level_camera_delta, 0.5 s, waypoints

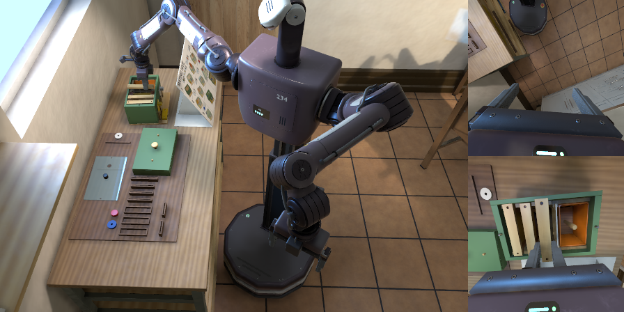R -429 1241 1457, -5 100 0, -4 0 100, 21. L 142 863 408, 0 100 0, 85 0 -53, 110. Base. Camera 2266, 0 77 63, 100 1 0

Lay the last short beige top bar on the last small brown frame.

R501509500500500500492 L500500500
